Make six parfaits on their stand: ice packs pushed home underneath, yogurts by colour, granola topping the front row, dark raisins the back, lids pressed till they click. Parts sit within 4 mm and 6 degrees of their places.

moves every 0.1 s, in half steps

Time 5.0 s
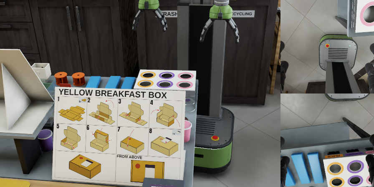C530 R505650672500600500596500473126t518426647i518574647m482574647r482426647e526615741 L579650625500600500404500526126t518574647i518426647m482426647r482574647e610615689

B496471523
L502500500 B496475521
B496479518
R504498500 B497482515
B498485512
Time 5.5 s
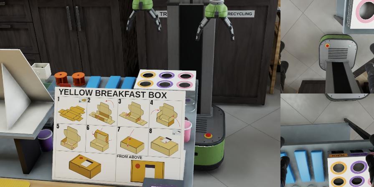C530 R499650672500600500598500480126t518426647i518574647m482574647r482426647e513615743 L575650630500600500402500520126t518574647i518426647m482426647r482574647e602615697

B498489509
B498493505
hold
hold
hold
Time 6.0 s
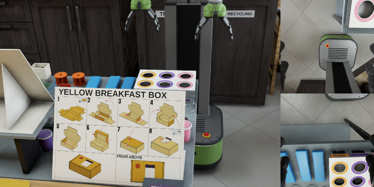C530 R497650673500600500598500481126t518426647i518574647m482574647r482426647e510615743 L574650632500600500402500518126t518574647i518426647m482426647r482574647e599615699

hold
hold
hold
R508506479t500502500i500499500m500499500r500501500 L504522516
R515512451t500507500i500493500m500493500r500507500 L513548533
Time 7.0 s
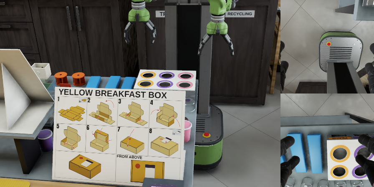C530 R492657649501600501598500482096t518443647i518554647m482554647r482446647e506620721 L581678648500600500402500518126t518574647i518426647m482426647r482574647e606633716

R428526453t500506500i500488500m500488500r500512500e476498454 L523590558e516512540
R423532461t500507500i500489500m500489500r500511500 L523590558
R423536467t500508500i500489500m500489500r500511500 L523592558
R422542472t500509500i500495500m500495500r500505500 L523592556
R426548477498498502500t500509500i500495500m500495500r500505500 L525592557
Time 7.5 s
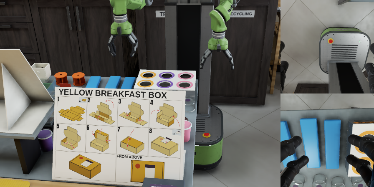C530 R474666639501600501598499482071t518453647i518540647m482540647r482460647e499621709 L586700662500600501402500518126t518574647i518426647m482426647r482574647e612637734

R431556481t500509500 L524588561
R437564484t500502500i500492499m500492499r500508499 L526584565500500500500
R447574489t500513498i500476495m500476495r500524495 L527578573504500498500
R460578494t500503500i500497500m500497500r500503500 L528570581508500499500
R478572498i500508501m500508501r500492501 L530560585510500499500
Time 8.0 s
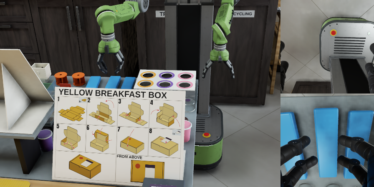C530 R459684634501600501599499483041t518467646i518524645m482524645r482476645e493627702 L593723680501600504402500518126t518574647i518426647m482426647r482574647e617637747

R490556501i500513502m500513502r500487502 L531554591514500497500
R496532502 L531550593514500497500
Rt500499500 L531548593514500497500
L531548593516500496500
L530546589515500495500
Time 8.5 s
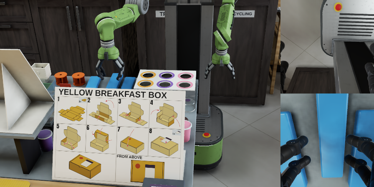C530 R457692634500600500599500483058t518463647i518537647m482537647r482463647e492630702 L601737706504598518402500518126t518574647i518426647m482426647r482574647e619635756

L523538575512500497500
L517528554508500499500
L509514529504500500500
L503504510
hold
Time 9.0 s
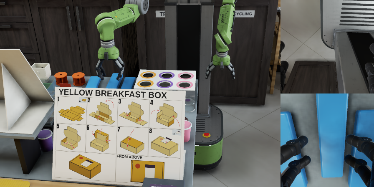C530 R457692634500600500599500483058t518463647i518537647m482537647r482463647e492630702 L604743718505597525402500518126t518574647i518426647m482426647r482574647e620634759

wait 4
R502498502
hold
hold
R506494517
R511492533
R511498537
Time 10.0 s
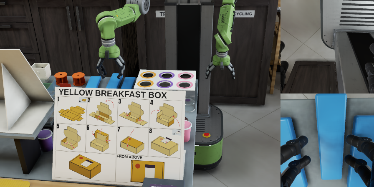C530 R459691637500600500599500483058t518463647i518537647m482537647r482463647e494631706 L604743718505597525402500518126t518574647i518426647m482426647r482574647e620634759

R509504531
R506504519
hold
hold
hold
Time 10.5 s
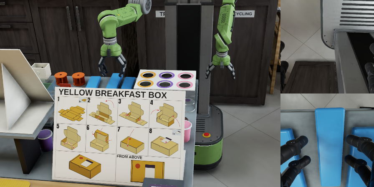C530 R460692641500600500599500483058t518463647i518537647m482537647r482463647e495632709 L604743718505597525402500518126t518574647i518426647m482426647r482574647e620634759

R500522498
R500542496
R502542498
R502532500
R502518500
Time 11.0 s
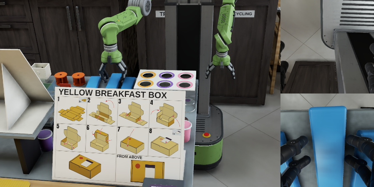C530 R460701641501600500599500483058t518463647i518537647m482537647r482463647e495634709 L604743718505597525402500518126t518574647i518426647m482426647r482574647e620634759

hold
R500498500
hold
Rt500503500i500497500m500497500r500503500
R500500502t500508500i500492500m500492500r500508500
Rt500512500i500488500m500488500r500512500
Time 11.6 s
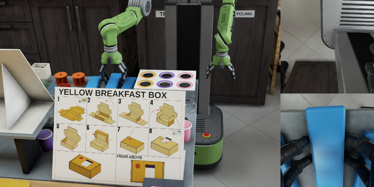C530 R460701641500600500599500483052t518466647i518534647m482535647r482466647e495634709 L604743718505597525402500518126t518574647i518426647m482426647r482574647e620634759

Rt500512500i500488500m500501500r500512500
Rt500505498i500493498m500492498r500506498
R502502500t500514495i500478493m500476493r500519494
Rt500523491i500464486m500462486r500531487
Rt500526491i500462485m500461485r500535486
hold
Rm500463486
hold
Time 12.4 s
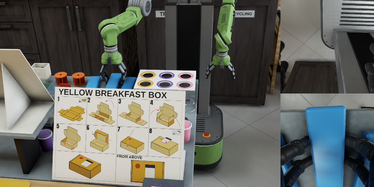C530 R460702641500600500599500483046t518470646i518531646m482532646r482471646e495634709 L604743718505597525402500518126t518574647i518426647m482426647r482574647e620634759

R500494502
R502476502
R506454503
R525442512
R548438523
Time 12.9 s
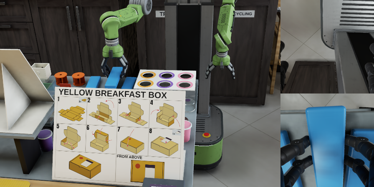C530 R462694642500600500599500483046t518470646i518531646m482532646r482470646e497633711 L604743718505597525402500518126t518574647i518426647m482426647r482574647e620634759

R571446533
R587456538
R595466541
R597472541
R599480540
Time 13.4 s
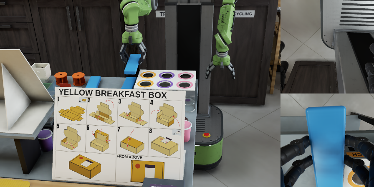C530 R487682653500600500599500483046t518470646i518531646m482532646r482470646e506633725 L604743718505597525402500518126t518574647i518426647m482426647r482574647e620634759

R599484540e521494554
R601488538e513496551
R601494536e508500545
R603500534e501502536
R603502532
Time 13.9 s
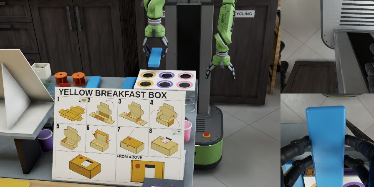C530 R514680663499600500599501483046t518470646i518531646m482532646r482470646e509632738 L604743718505597525402500518126t518574647i518426647m482426647r482574647e620634759

R604506528
R604514524
R603522518
R600532510
R591548499
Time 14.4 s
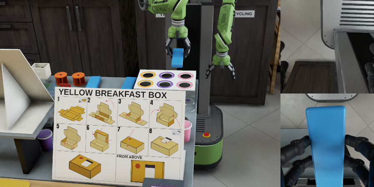C530 R541686669499600500599501483046t518470646i518531646m482532646r482471646e508636737 L604743718505597525402500518126t518574647i518426647m482426647r482574647e620634759

R575560489
R547558488
R523550494
R508530499
hold
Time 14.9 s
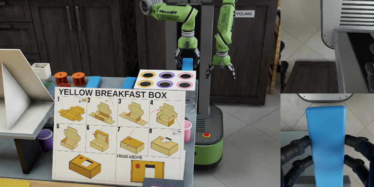C530 R551699667500600501599500483046t518470646i518531646m482532646r482470646e511641732 L604743718505597525402500518126t518574647i518426647m482426647r482574647e620634759

hold
hold
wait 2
R498500500
R498500498
hold
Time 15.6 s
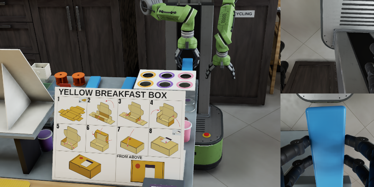C530 R550699667500600500599500483046t518470646i518531646m482532646r482470646e511641732 L604743718505597525402500518126t518574647i518426647m482426647r482574647e620634759

hold
hold
R499500488498504500500
R496500476498506500500
R495500473
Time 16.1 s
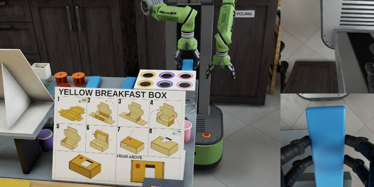C530 R550699663500600500598500481046t518470646i518531646m482532646r482470646e512641731 L604743718505597525402500518126t518574647i518426647m482426647r482574647e620634759

R494500477
R497498486
hold
hold
hold
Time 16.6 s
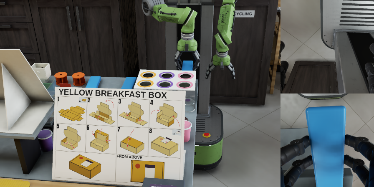C530 R550699661500600500598500481046t518470646i518531646m482532646r482470646e513641728 L604743718505597525402500518126t518574647i518426647m482426647r482574647e620634759

hold
hold
hold
R500498502
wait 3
R494498475
R489498449
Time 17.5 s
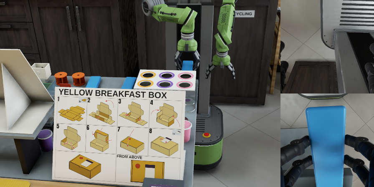C530 R549699659500600500598500481046t518470646i518531646m482532646r482470646e513641727 L604743718505597525402500518126t518574647i518426647m482426647r482574647e620634759

R486498432
R487498428
R486498432
R487498447
R493496471
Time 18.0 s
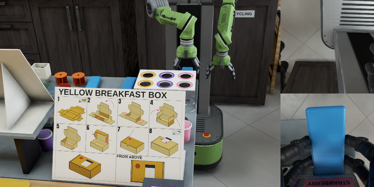C530 R546699641500600500598500481046t518470646i518531646m482532646r482470646e518638713 L604743718505597525402500518126t518574647i518426647m482426647r482574647e620634759

hold
hold
hold
R500500500t500520494i500471491m500471491r500527491
R498500500500498500500t500507498i500490498m500490498r500510498
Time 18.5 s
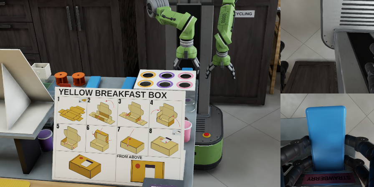C530 R546699640500600500598500481046t518470646i518531646m482532646r482470646e518638712 L604743718505597525402500518126t518574647i518426647m482426647r482574647e620634759

R498498500500496500500t500499500i500501500m500501500r500499500
R498498500t500499500i500501500m500501500r500499500
R498498500500498500500t500499500i500501500m500501500r500499500
Rt500498500i500502500m500502500r500499500
Rt500495500i500505500m500505500r500494500
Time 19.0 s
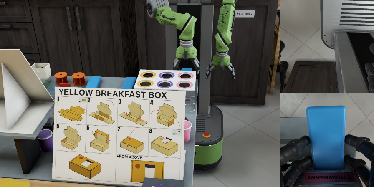C530 R546699640500600500598500483052t518467646i518534647m482535646r482467647e518638711 L604743718505597525402500518126t518574647i518426647m482426647r482574647e620634759

Rt500493500i500507500m500507500r500491500
Ri500505500m500504500r500493500
R501500510i500502500r500497500
R505500533
R510500559
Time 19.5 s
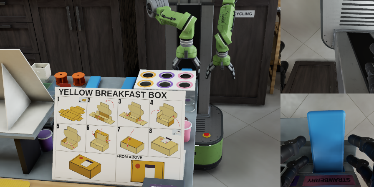C530 R546699642500600500598500483064t518460646i518540647m482540646r482460647e517639714 L604743718505597525402500518126t518574647i518426647m482426647r482574647e620634759

R516500586
R517498596
R514498588
R505500569
R482504542
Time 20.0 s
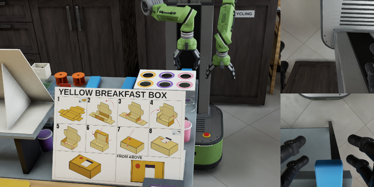C530 R549699665500600499599500483064t518460646i518540647m482540646r482460647e511641732 L604743718505597525402500518126t518574647i518426647m482426647r482574647e620634759

R464506519
R460504496
R468502475
R476502454
R484500438
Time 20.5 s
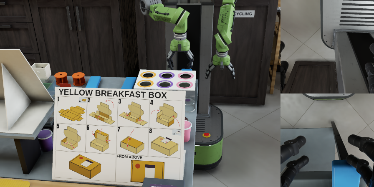C530 R541700662501600500599499483064t518460646i518540647m482540646r482460647e510641732 L604743718505597525402500518126t518574647i518426647m482426647r482574647e620634759

R486498432
R488498435
R489498447e510486455 Le500502500
R492498461
R493498471
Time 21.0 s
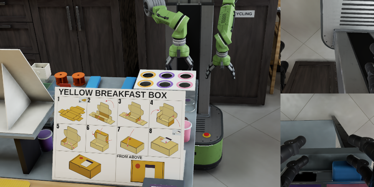C530 R538700646500600501599500483064t518460646i518540647m482540646r482460647e514639719 L604743718505597525402500518126t518574647i518426647m482426647r482574647e620634759

R496498482
R497498492
R500500502
R503498514
R502496520
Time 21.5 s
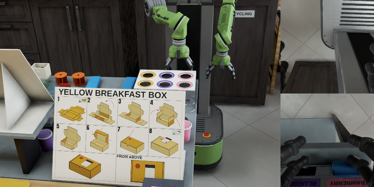C530 R538699644500600500599500483064t518460646i518540647m482540646r482460647e514639718 L604743718505597525402500518126t518574647i518426647m482426647r482574647e620634759

R501496514
hold
R500500502
hold
R498494500t500503500i500497500m500497500r500503500
R494470499t500506499i500492499m500492499r500508499
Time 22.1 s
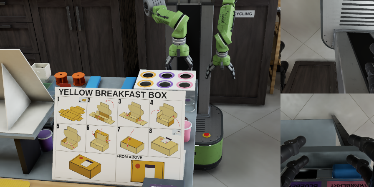C530 R538699646500600500599500483063t518460647i518539647m482540646r482460647e514639719 L604743718505597525402500518126t518574647i518426647m482426647r482574647e620634759

R480448498t500501500i500499500m500499500r500501500
R454438496t500500501i500500501m500500501r500500501
R431442491t500499501i500502501r500498501
R413454488500498500500
R403468487
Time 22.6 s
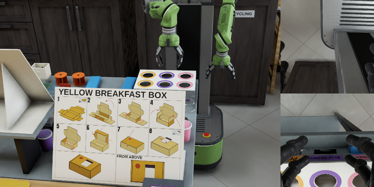C530 R524684644501600499599499483059t518463647i518537647m482537647r482463647e511635719 L604743718505597525402500518126t518574647i518426647m482426647r482574647e620634759

R397482486502498502500
R395490484
R395494484
R395500486500498502500
R395504486
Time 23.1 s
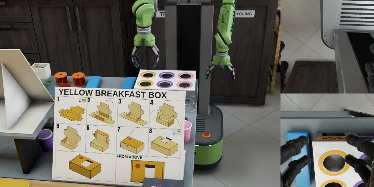C530 R499681639501600500599499485059t518463647i518537647m482537647r482463647e506632714 L604743718505597525402500518126t518574647i518426647m482426647r482574647e620634759

R395506486500498502500
R395510486
R397512484
R397514486500498502500
R397516486
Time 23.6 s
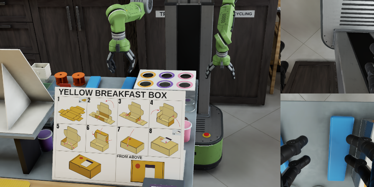C530 R468685634501600500599499486059t518463647i518537647m482537647r482463647e496630705 L604743718505597525402500518126t518574647i518426647m482426647r482574647e620634759

R397518486
R397518486498498502500
R399520486
R407522487
R427520489
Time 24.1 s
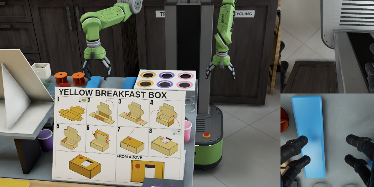C530 R441690630501600500599499488059t518463647i518537647m482537647r482463647e482625694 L604743718505597525402500518126t518574647i518426647m482426647r482574647e620634759

R450514493
R476506498
R496500500500498502500
R502496500
R502498500500500502500
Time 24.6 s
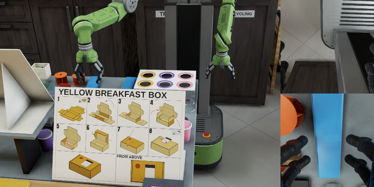C530 R434692628501600500599499489059t518463647i518537647m482537647r482463647e478623691 L604743718505597525402500518126t518574647i518426647m482426647r482574647e620634759

hold
R502498502
hold
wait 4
R502498500
hold
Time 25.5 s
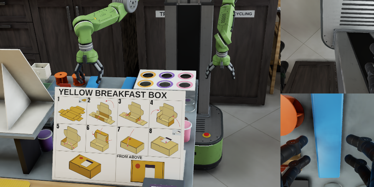C530 R434692628500600500599500488059t518463647i518537647m482537647r482463647e478623691 L604743718505597525402500518126t518574647i518426647m482426647r482574647e620634759

hold
R504518500
R504538500
R504542500
R502532500
